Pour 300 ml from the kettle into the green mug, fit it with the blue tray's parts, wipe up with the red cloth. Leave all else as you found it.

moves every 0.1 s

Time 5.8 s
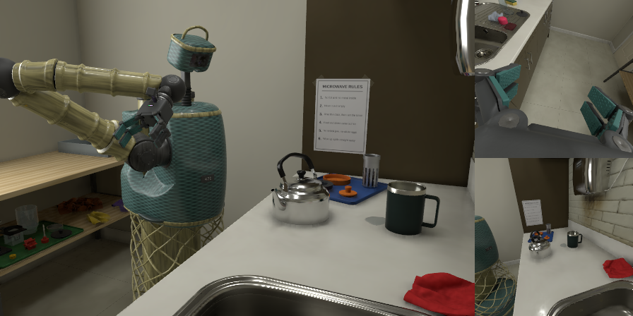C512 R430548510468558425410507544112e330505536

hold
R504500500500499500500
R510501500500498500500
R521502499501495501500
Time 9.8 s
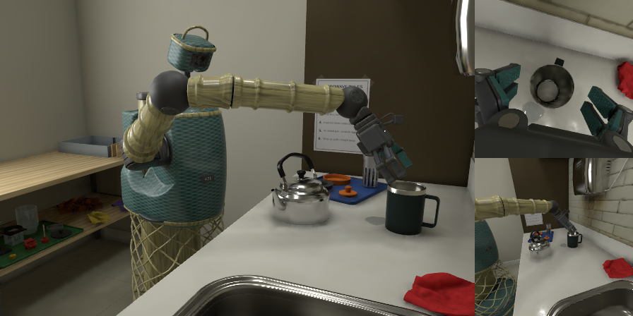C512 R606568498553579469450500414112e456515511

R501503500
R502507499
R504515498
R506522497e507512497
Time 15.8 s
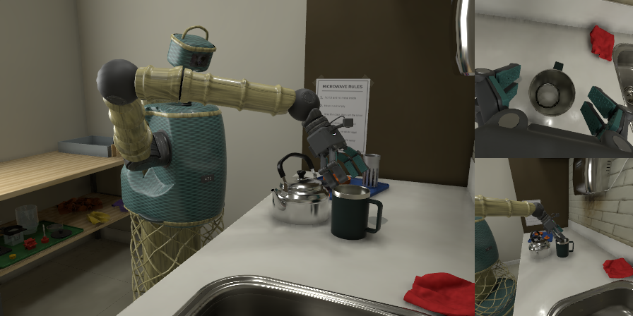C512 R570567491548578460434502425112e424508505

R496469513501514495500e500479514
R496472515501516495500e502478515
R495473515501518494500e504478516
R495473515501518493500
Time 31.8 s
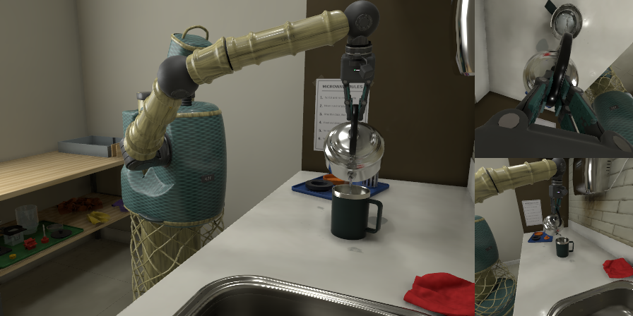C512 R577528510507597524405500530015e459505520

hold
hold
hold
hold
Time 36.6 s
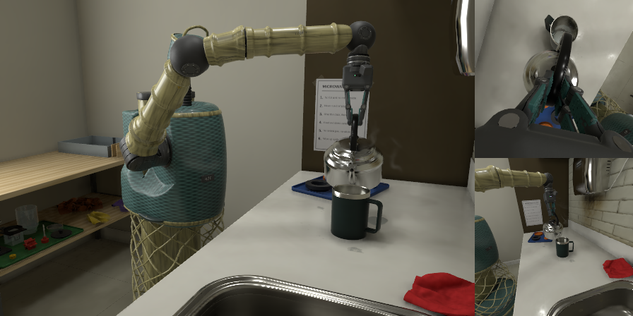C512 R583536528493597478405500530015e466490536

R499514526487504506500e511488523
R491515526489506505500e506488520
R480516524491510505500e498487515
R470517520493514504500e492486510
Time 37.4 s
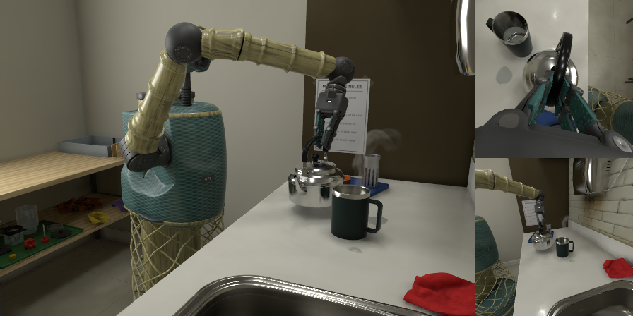C512 R560554537469588464423499564015e461481545

R472517481496513503500e492499494
R480515482497511503500e496502494
R489514488498507502500e501504496
R496512494498503501500e503503498
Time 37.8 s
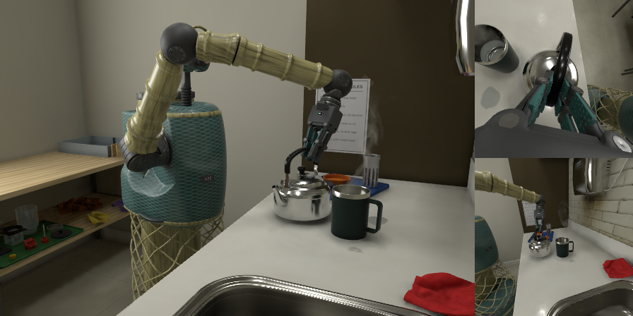C512 R552562530462586466432499574015e458481542

R498509499498501500500e502501500
R498506502497500498500e500498503
R497503505494500496500e496493506
R496503506492500492500e490489508
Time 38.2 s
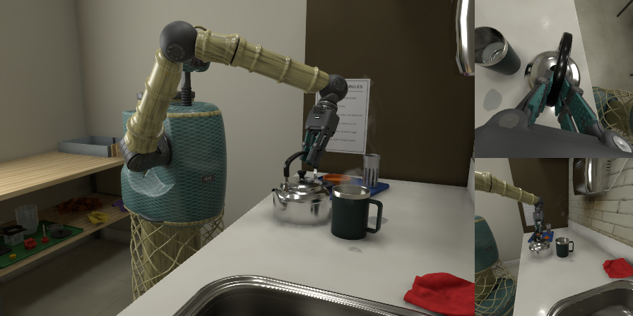C512 R552564531466585459433508573015e458480543

R494503506490500490500e487485511
R494503507488501488500e487484513
R494504507488501488500e488484515
R494504507488501489500e491485517
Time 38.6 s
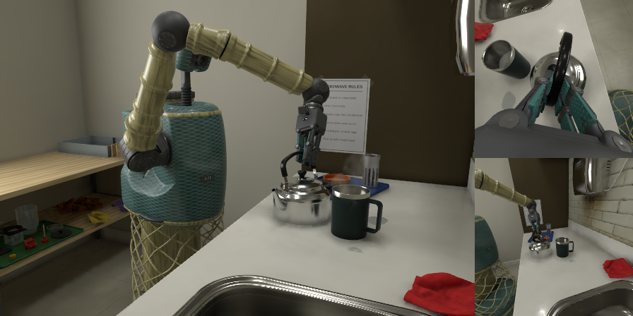C512 R549565534482580443437535569015e451472549

R494504507489501490500e494487516
R495504506491500492500e497490515
R497503504494500495500e499494511
R498502503497500497500e501497507
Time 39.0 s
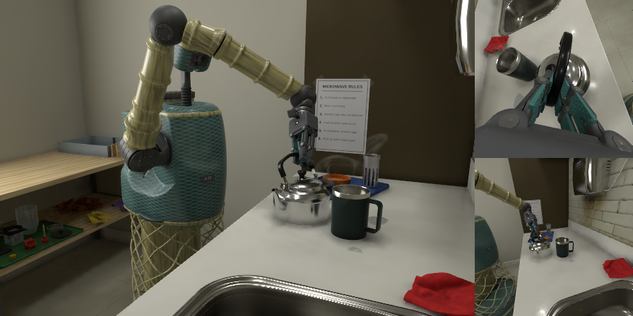C512 R547566536491574433442551564015e448467555

R499501501499501499500
hold
hold
R500498501501500500500
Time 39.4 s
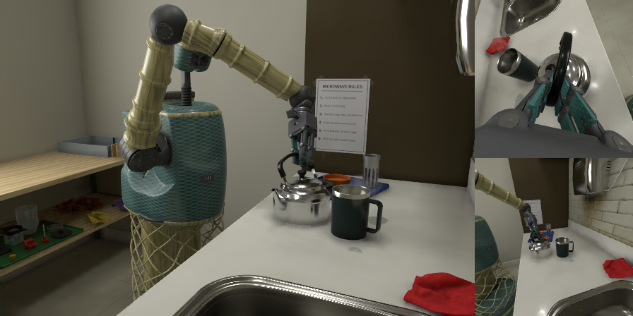C512 R547566536491573433443552564015e448467556

hold
hold
hold
R500498501501500500500
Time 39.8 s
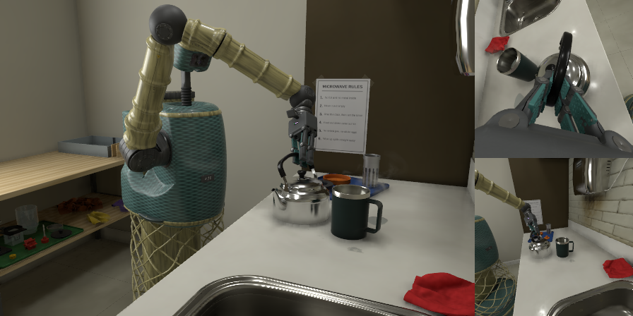C512 R547566536491574433442551564015e448467556

hold
hold
hold
R500499501500500499535
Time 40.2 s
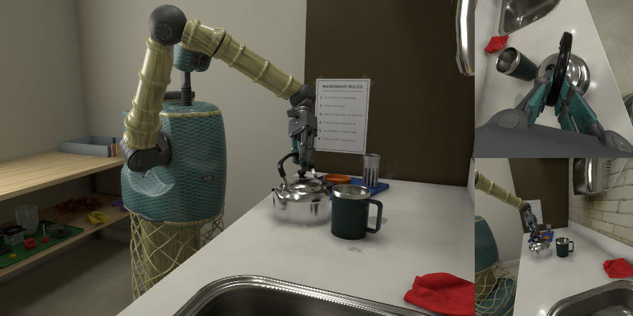C512 R547566536491574434442550564015e448467556

R500500500499500499500
hold
hold
hold
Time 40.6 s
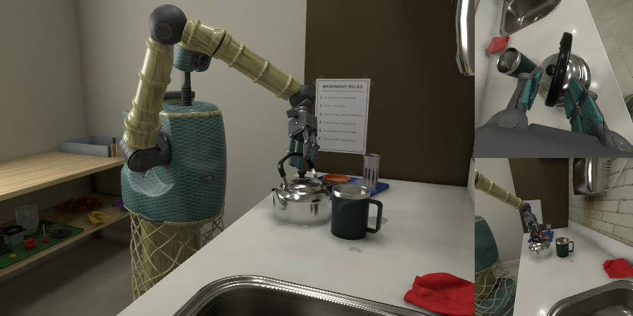C512 R547566536492574433442551564050e448467556

hold
R500496504
R501492507
R502485512
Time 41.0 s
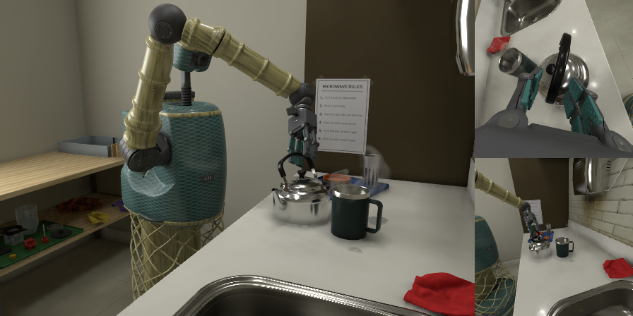C512 R547564537492574433442551564050e447466557

R502480516500499500500
R503476515500496501500e493494507
R504473511500493503511e490495503
R504471501499489504500e486496499
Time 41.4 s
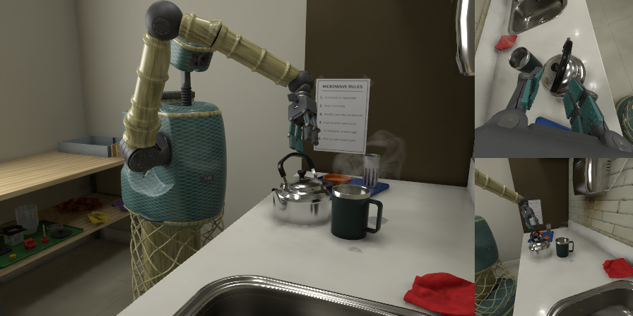C512 R549553543495574432436549559056e444463560

R504472495499485505538e483497494
R504476489499483506500e482500489
R505480484498482506539e483503486
R507487479498482506500e485506482
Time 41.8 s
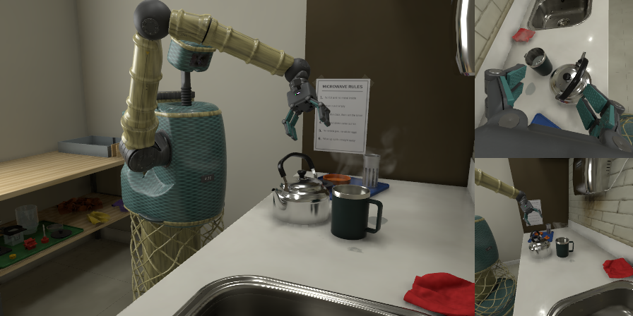C512 R551543538506572431419544539109e437463556

R508493475499483506500e487508480
R509497473499483506500e489510478
R509499472498482506500e489512476
R510500471498482506500e489513476
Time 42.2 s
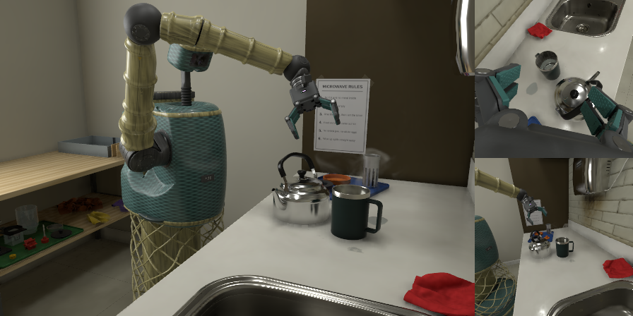C512 R555542526517572433408535515112e432467546

R510500471498482506500e489514477
R509500472499482506500e489514477
R509500472499482506500e489515477
R509500471498482506500e490516477
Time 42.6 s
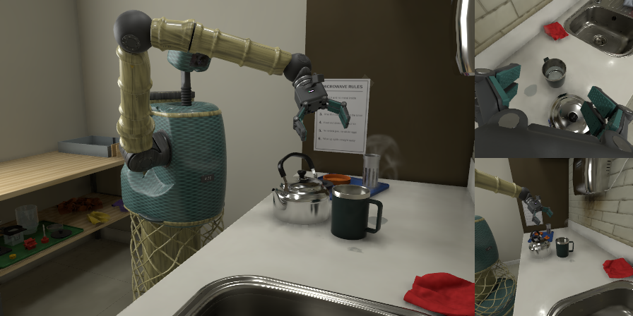C512 R559542515526573437404527492112e427474536

R509503473498482506500e491517477
R508507476499483505500e492518477
R507512479499482506500e493519478
R506518482499482506500e494519479
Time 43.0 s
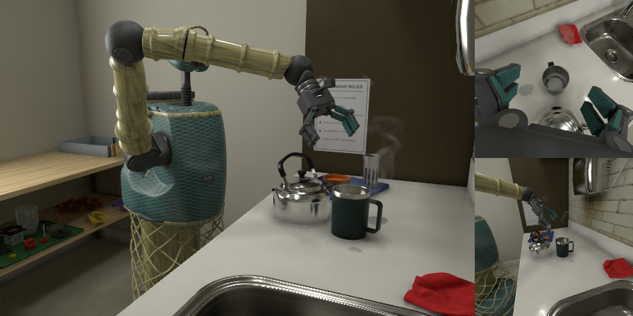C512 R563546504536576446409516462112e424481526

R506523485499482506500e495520479
R505525487498482506500e495521479
R505527487498482506500e496522480
R504526487499483506500e496522481
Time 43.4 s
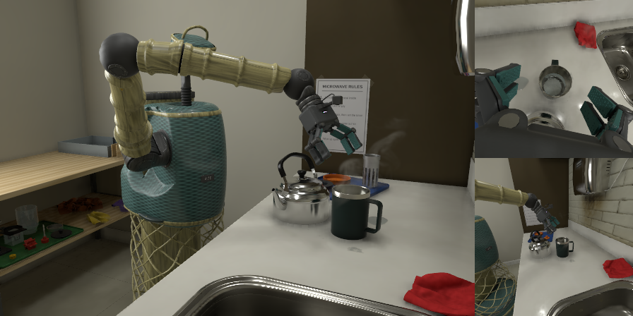C512 R565557498542578455421507439112e423491518

R504526488499483506500e497523481
R504524489499484505500
R503521490499486504500
R503514493500490503500
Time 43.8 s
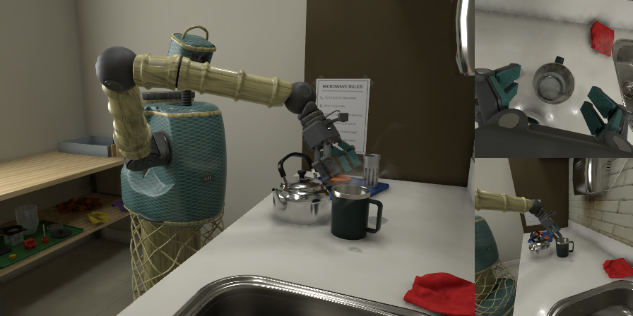C512 R567567493546581464437501423112e422499510

R501508496500495502500
R501503499500498501500
R500501500
hold
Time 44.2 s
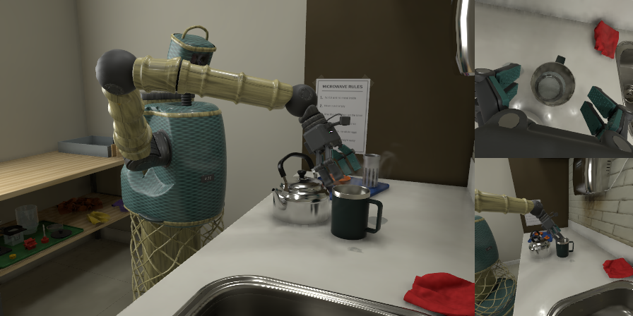C512 R567568492546582465439500421112e422501509

hold
hold
hold
hold
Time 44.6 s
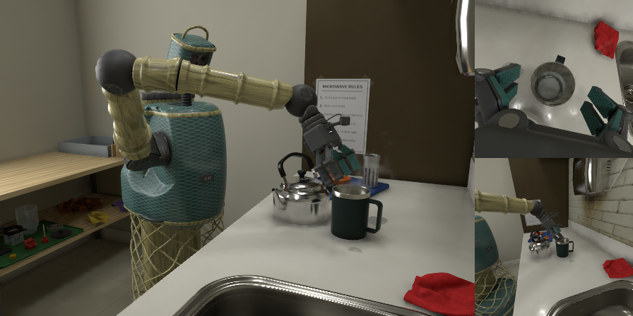C512 R567568492546582465439500421112e422501509

R501500500
hold
hold
hold
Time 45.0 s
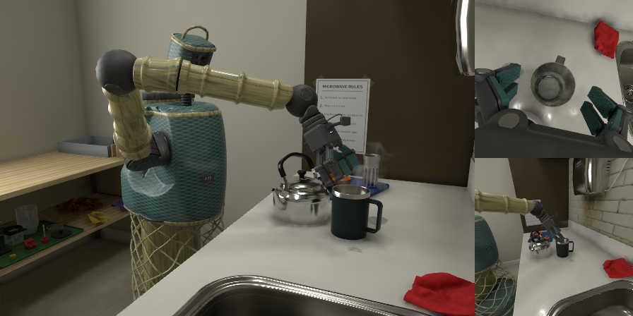C512 R567568492546582465439500421112e423501509

R501502500
R502507499
R504515497
R506521495e507510494
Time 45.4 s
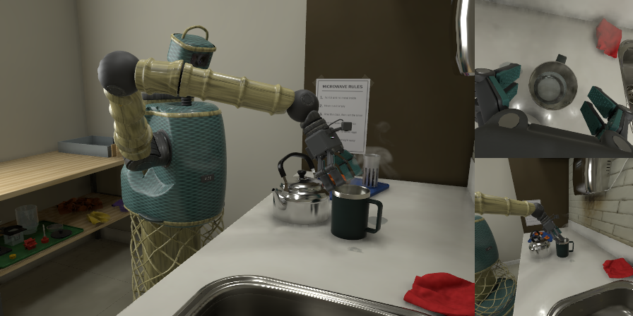C512 R569573491546582465439500421112e424502509

R507524495e509513493
R507524495
R505519497
R503514498
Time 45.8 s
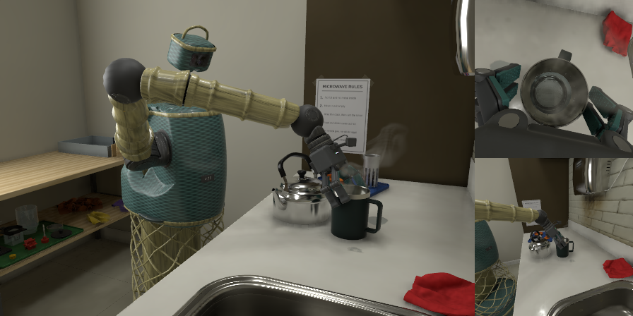C512 R571581489546582465439500421112e428507507

R502509499
R501505499
hold
R500500500
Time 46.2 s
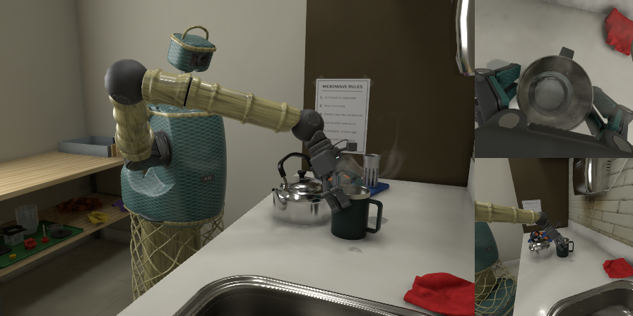C512 R571584489546582465439500421112e429508506

R500500500500500500460
R500500500500500500460
R500499501500500500460
R500499501500500500460
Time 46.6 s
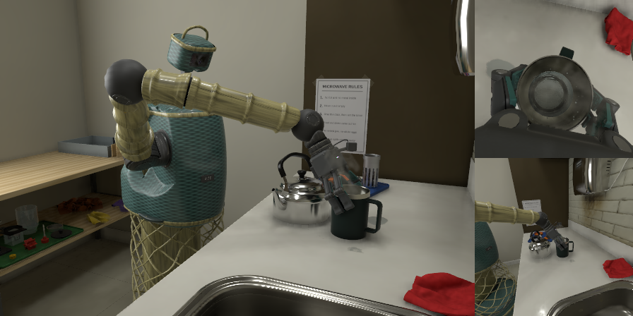C512 R571584489546582465439500421092e429508506

R501499500500500500490
R501499500499500500490
R501500500499500500490
R500500500500500500500
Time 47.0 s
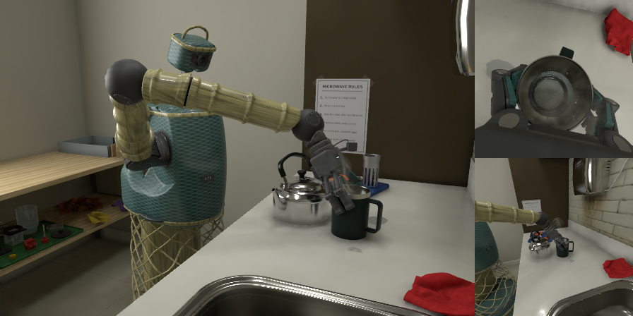C512 R571584489546582465439500421091e429508506

hold
hold
hold
hold
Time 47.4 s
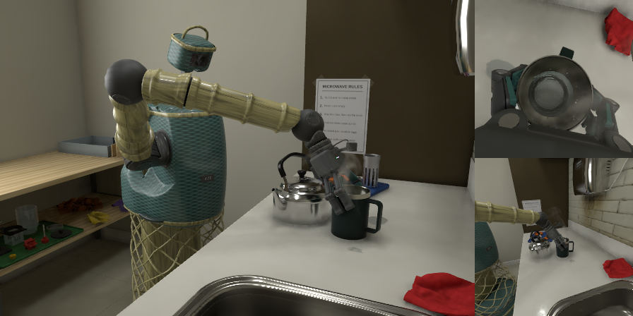C512 R571584489546582465439500421091e429508506

R501496502
R503491504500499500500
R509484511500496500500e502499501
R515479520500493500500e506499502
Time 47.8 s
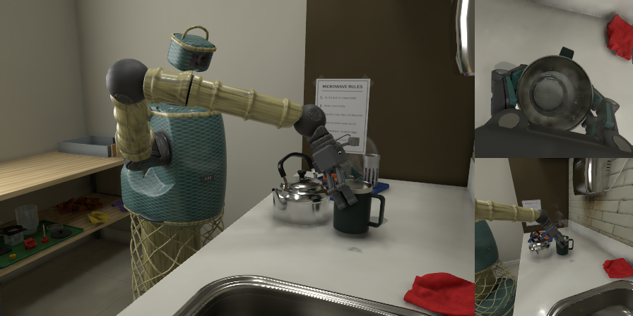C512 R573581491546582467441500419091e429507507

R521476530500489500500e511496505
R527474538500487500500e516496506
R530474541499486499500e519498506
R530477541500485499500e521500506
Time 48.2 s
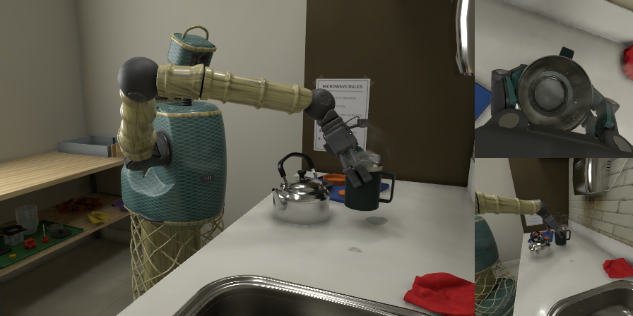C512 R586570508552582477460500408091e436506509

R528479542500485499500e521501506
R526481543500485499500e521502505
R522486548500485500500e519503505
R516491550500485500500e517503504
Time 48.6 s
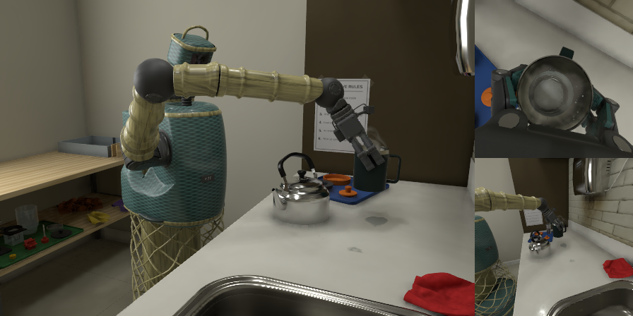C512 R597564528556582489482500402091e445507512

R509497552500486499500e511502503
R502501553500486499500e507503501
R494507555500485500500
R490509554500485500500
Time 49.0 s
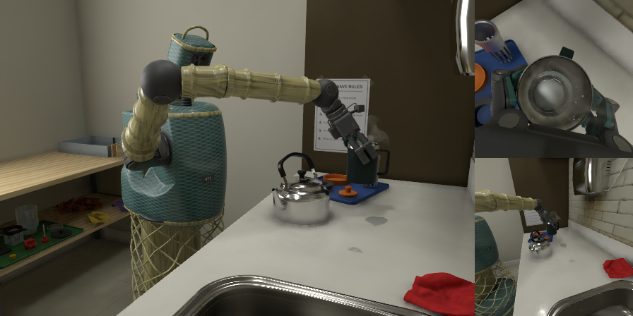C512 R597566548557582500500500400091e449508513

R487510552500485500500e502507496
R486510552501485500500
R487511547501486500500
R489509541500488500500
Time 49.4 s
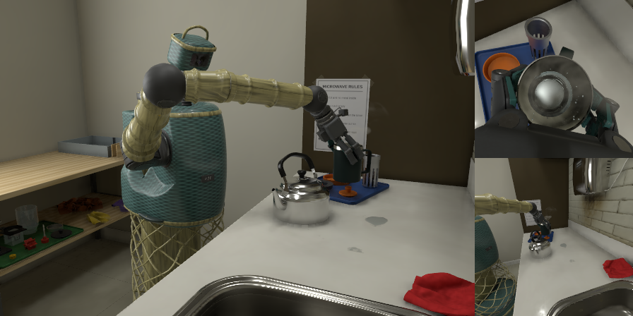C512 R591571573556582514524500403091e451510512

R492505528500492500500
R495503517500495500500
R497501507e501505498
Re500505497
